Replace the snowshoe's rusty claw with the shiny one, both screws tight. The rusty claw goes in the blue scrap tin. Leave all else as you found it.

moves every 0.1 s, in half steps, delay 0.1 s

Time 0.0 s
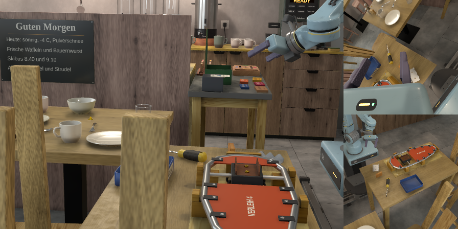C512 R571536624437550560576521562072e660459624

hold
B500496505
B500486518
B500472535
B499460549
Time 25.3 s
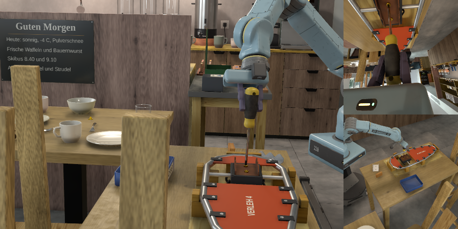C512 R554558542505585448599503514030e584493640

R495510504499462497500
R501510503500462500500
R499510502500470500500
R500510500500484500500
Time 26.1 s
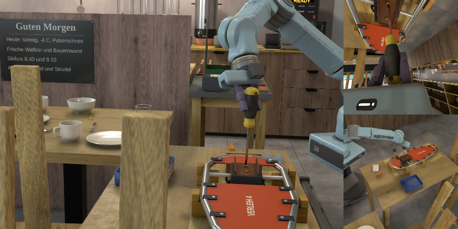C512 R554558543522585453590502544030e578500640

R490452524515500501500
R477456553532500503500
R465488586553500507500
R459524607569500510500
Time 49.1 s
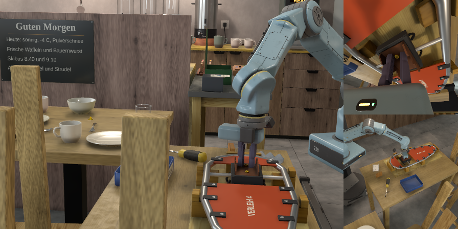C512 R551594541500600500586500450015e590506604

R496498495500610500500
R495500497500610500500
R492500498500610500500
R494500499500612500500
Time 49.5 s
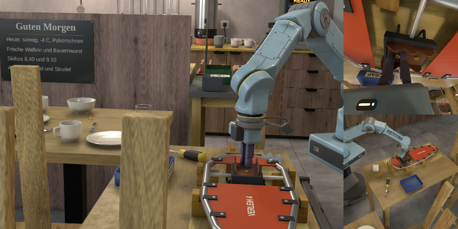C512 R550594541500600500520500402015e594506600

R493500501498612499500
R495498502498612499500
R494500504500612500500
R495500504500610500500
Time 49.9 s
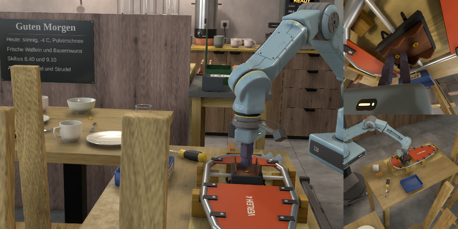C512 R548593541500600500432500427015e600506593

R497500505500610500500
R498500508500612500500
R499500506498612499500
R501500507498612499500
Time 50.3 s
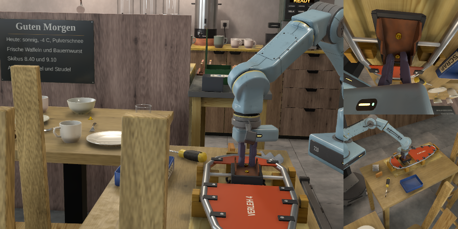C512 R548593542500600501400500492015e603507590

R501500507500610500500
R504500506500610500500
R504500505499602502500e522502482
R504500502499570502500
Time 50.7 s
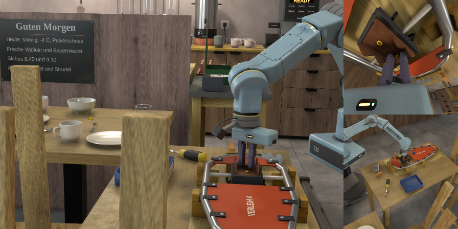C512 R548593544500600500433500574015e610508584

R503500499500540500500
R503500499500518500500
R500500500
hold
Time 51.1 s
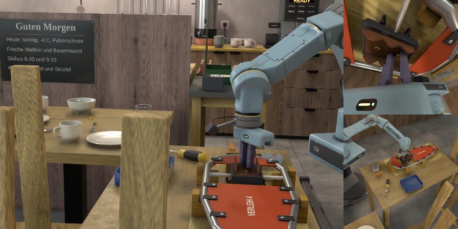C512 R549593544500600500449500586015e611508583

hold
R501500498500498500485
R502500496500496500500
R502500496500486500500
R501500498500468500500
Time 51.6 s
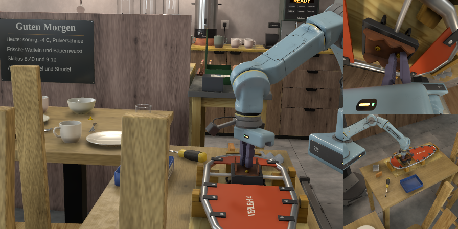C512 R549593543500600500445499583009e611508583

R499502497500434500500
R497502496501404498500
R497502496501392498500
R499502497500390500500
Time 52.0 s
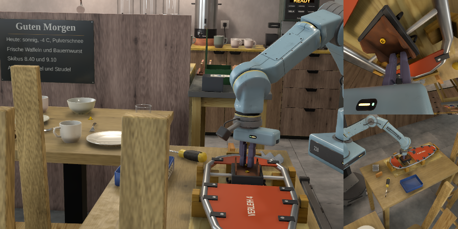C512 R548593543500600500410500544009e608507586

R499502497500388500500
R500502496502388501500
R500502496502390501500
R502502496503388499500
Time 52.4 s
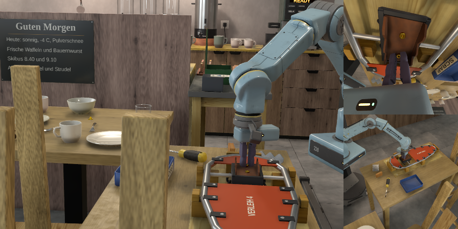C512 R549593542500600500412500452009e602506592

R501502498502388501500
R503502499500388500500
R503502499500390500500
R503502499502388501500
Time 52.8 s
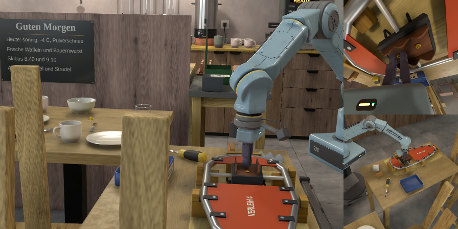C512 R549593541500600500467500406009e598505595

R504502500502388501500
R504502502502388501500
R504502502502388501500
R503504504500388500500
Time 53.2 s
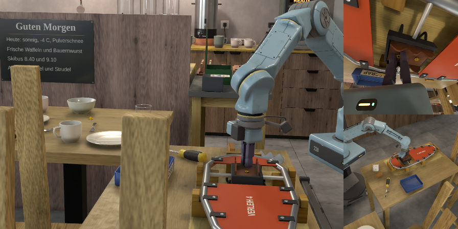C512 R550593541500600500550500413009e594505600

R503504504500390500500e474506525
R503504504502390501500
R501504503502392501500
R501504503501394498500
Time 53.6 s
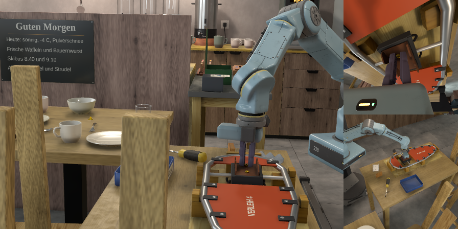C512 R550593542500600500598500479009e589506605

R500504504501396498500
R498504504500392500500
R498504504500396500500
R498504504501398498500
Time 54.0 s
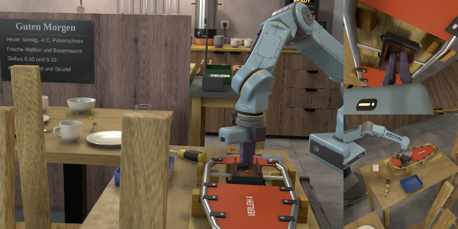C512 R550593543500600500578500563009e584508610

R498504504501398498500
R497504501500398500500
R497504501502398501500
R497504501503400499500e472526519
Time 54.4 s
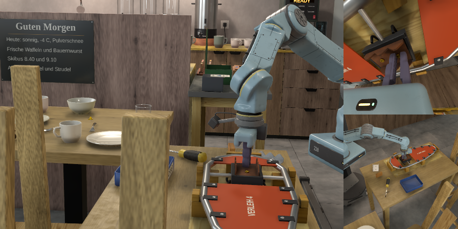C512 R549593543500600500521500598009e582510612

R498504499501412498500e460540529
R497504501501450498500
hold
hold
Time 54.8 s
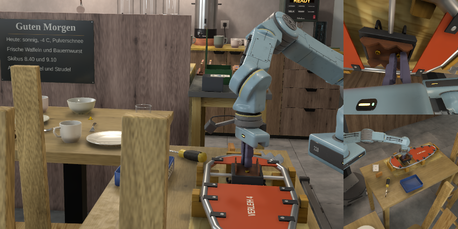C512 R549593543500600500470500595009e576515616

R502504501500502500510
R501504503500508500505
R503504504500544500500e519478485
R504500502500582500500e531466478
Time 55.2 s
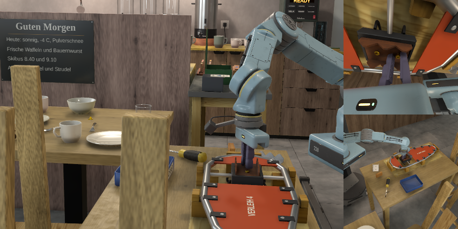C512 R549593544500600500476500597014e576515616

R506498501500600500500
R504502502500600500500
R505500498500600500500
R506498496499602502500
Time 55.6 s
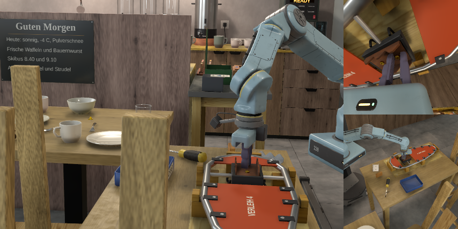C512 R550593544501600501555499584014e582509612

R505500496499604502500
R505500496500606500500
R503500495500606500500
R501498494499606502500
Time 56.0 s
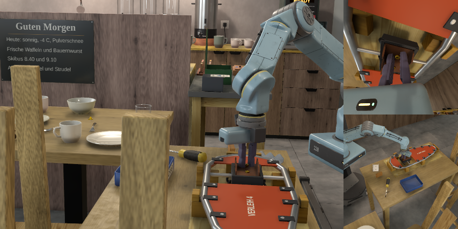C512 R551593543500600501596499529014e586507609

R499500493500606500500
R499500493498608499500
R498500495500610500500
R498498495500610500500
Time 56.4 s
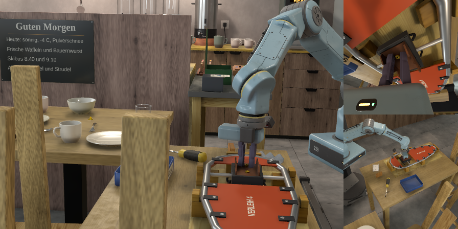C512 R551593542500600500587500450014e590506604

R496500494500612500500e518500482
R496500495500612500500
R495500497500612500500
R495500497500612500500
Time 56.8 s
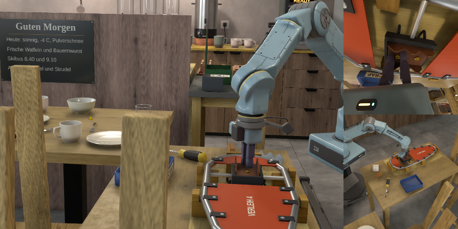C512 R550593541500600500520500402014e594506600

R494500499500610500500
R493500501500612500500
R493500501499610502500
R494500504497610501500
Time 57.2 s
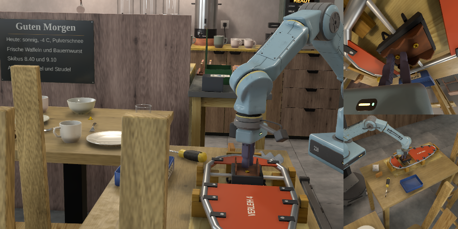C512 R549593540500600501440501420014e599506594

R495500504498612499500
R495500506500610500500
R497500505500610500500
R499500506498612499500e519502485
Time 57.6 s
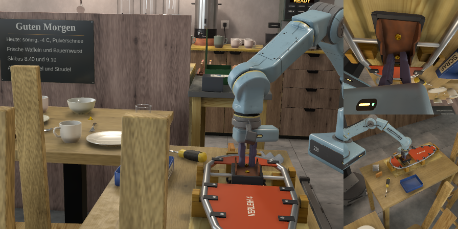C512 R548593541500600501400500491014e603507589

R500500509498612499500
R501500507500612500500
R503500504500602500500
R502500501500572500500
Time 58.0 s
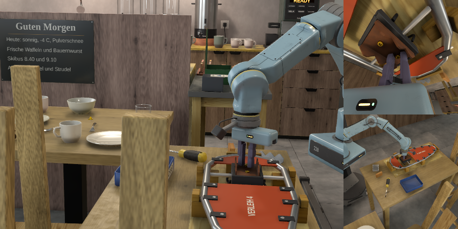C512 R548593543500600500426500568014e608508585

R501500503500544500500
R503500499499518502500
hold
R500500500
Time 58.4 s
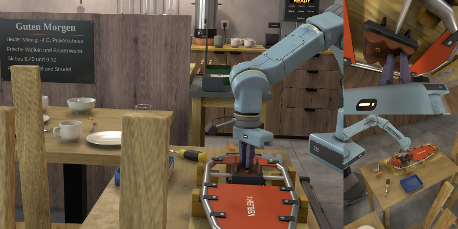C512 R548593543500600500449500586014e611509583

hold
R500500500500500500486
R501500498
R502500496500494500500
R502500496500482500500
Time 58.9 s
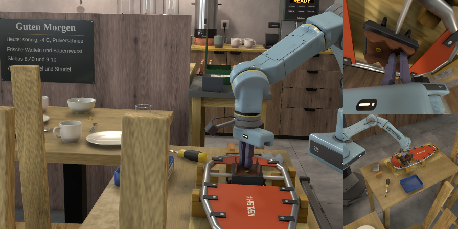C512 R548593543500600500447500585010e611509583

R501500498500462500500
R499500497501428498500
R500500496501400498500
R500500496500392500500
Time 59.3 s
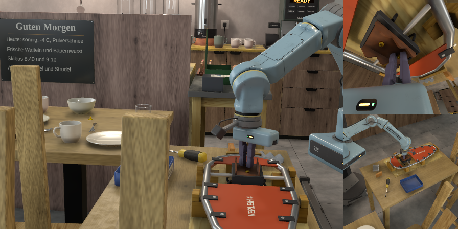C512 R548593542501600500412500548009e608508586

R500500496502392501500
R502500496502388501500
R504500497500390500500
R504500497500390500500
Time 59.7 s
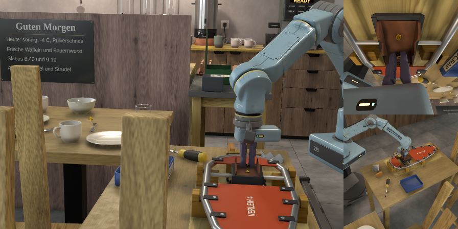C512 R549593541500600500403500477009e604506589

R504500497502390501500
R505500498502388501500
R504502500503388499500e473500527
R504502502501390498500
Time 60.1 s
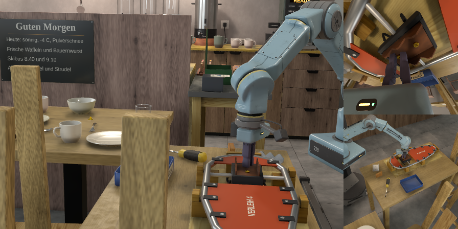C512 R550593541500600500452500412009e600505594

R504502502500390500500
R503502504500390500500
R503502504502386501500
R503502504502388501500
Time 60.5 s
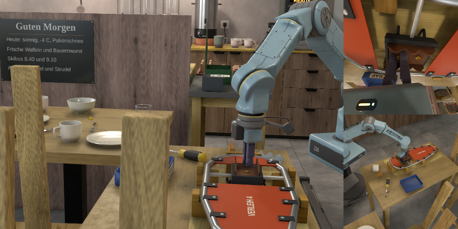C512 R550593541501600500534500406009e594505600

R503502504500390500500
R500502504500390500500
R500502504500394500500
R500502504500394500500
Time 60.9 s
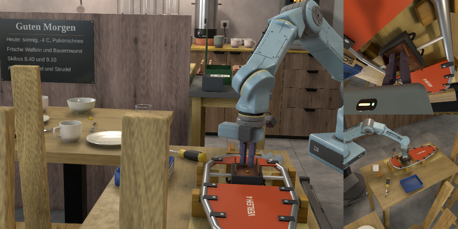C512 R551593542500600500592500462009e590506604

R498502504500394500500
R498502504500396500500
R496500503501396498500
R497500501501394498500
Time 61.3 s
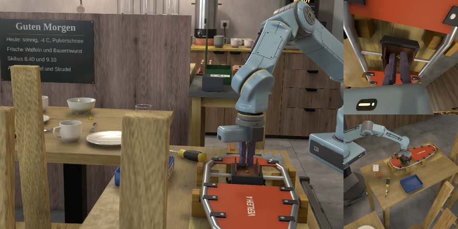C512 R550593543500600500587500549009e585508609

R496500500500398500500
R496498500500398500500e480514517
R496498500500398500500
R496498498500400500500
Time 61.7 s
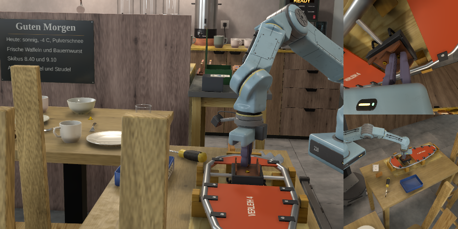C512 R549593543500600500528500596009e581511612

R497498496500398500500e471528521
R497500496501416498500e463540528
R496500500501454498500
R499500502500486500500
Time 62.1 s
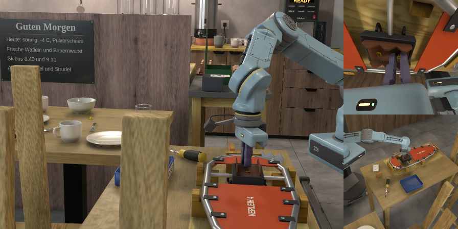C512 R548592543501600500472500596009e576515616

hold
R500500500
hold
R500490500
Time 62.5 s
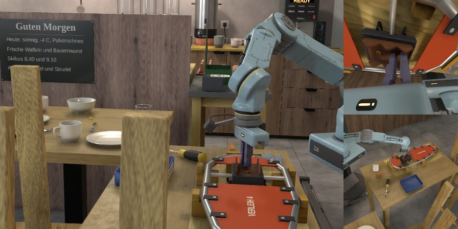C512 R548592543500600500470500596009e576516617

R500476500
R500450504500518500500e510476512
R498424513498544499500
R491430536494570499500e527438532
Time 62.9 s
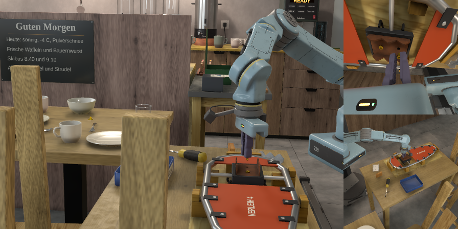C512 R548584544500600500480500598009e577513617

R484460562489588499500e533426546
R482488576488596496500
R483502572486598493500
R483508568484600492500
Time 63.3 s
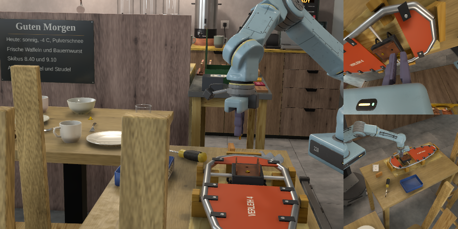C512 R545577557500600492545507589009e582500627

R485508564480600490500
R484506562479600485500
R484506562476602481500
R486506558475598478500
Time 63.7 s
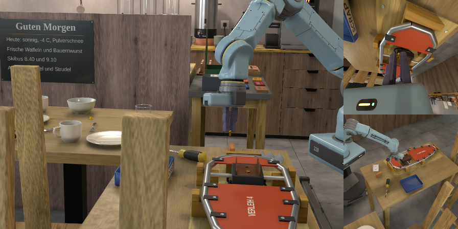C512 R541579572498597476597508523009e585491643

R487506556473598473500
R486506554473594468500
R486506554471592465500
R486504554468590461500
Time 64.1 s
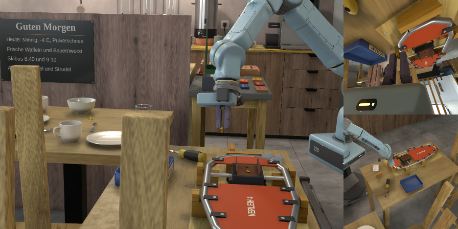C512 R538580583497592461591486460009e587488652

R484504553466588456500
R487504552466584451500
R487504552466580449500
R488504554463580441500
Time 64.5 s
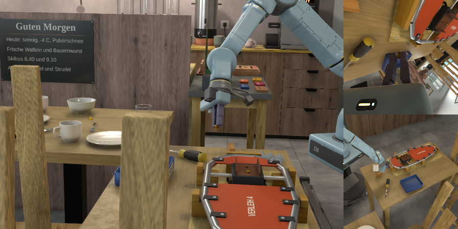C512 R535581594495582442537448423009e587489666

R485504555462574438500
R485504555459568434500
R486506558458566432500
R485510560459560427500e494550582
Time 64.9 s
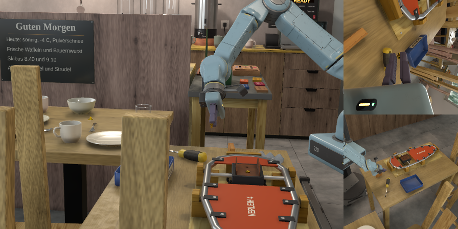C512 R532581607493565424464428441009e585496684

R487514561458554425500e493554575
R485522564455550421500
R485532564456544419500
R485546560457536422500
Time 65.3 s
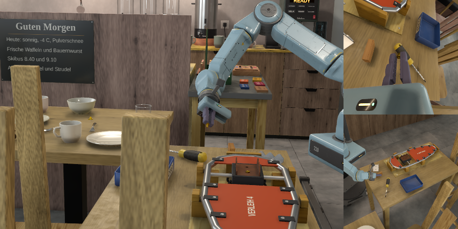C512 R529585620492543410412455487009e584507700

R487562552460528428500
R490568542470518449500
R491566536488508476500
R494552529
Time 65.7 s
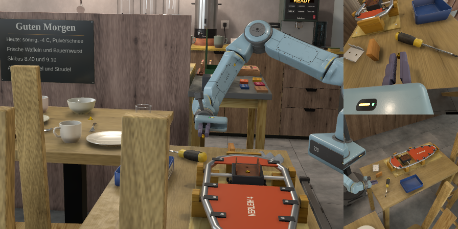C512 R526598631490523403401500510009e579524709

R496534516
R499518506
hold
R500500500
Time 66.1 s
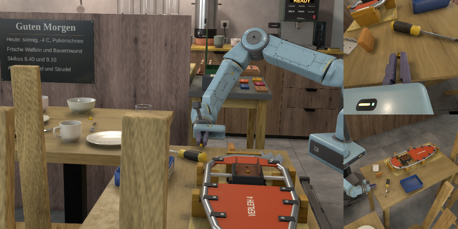C512 R525605634490524403401500510009e578531711

hold
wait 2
R500502500
R500506500
R500508500
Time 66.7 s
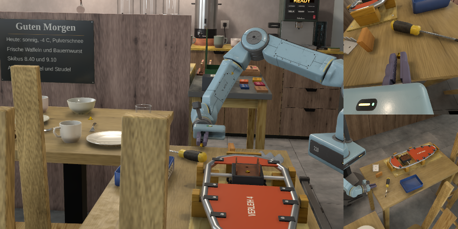C512 R525605634490524403401500510009e577531711

R500510500
R500510500
R500510500
R500510500
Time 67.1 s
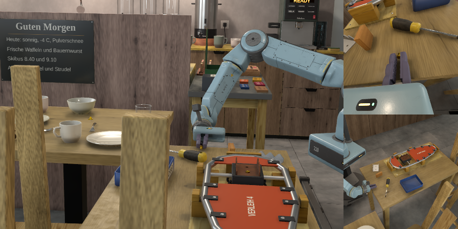C512 R525607634490524403401500510009e577532711

R500510500
R500510500
R500500500
hold
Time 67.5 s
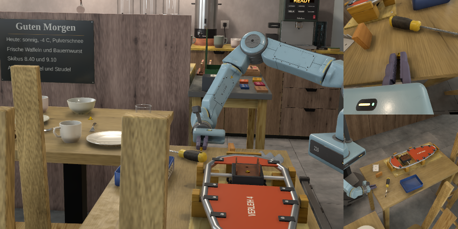C512 R525608634490523403401500510009e577534711

hold
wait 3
R500500500500500500510
R500500500500500500505
hold
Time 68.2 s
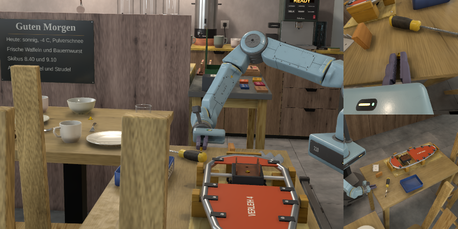C512 R525608634490524403401500510009e577534711

hold
hold
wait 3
R497498501
R497486501
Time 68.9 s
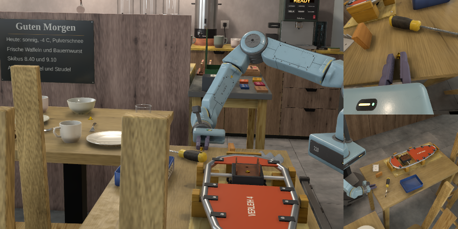C512 R525608634490524403401500510014e577534711

R498474499
R500472500
R500478500
R500488500
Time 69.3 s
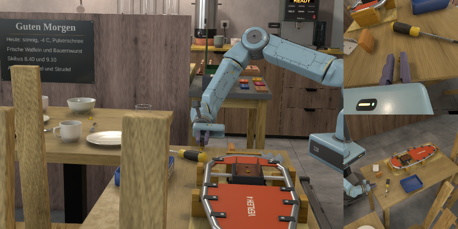C512 R525603634490524403401500510014e578530710

R500496500
hold
hold
hold
R502488492498500499500
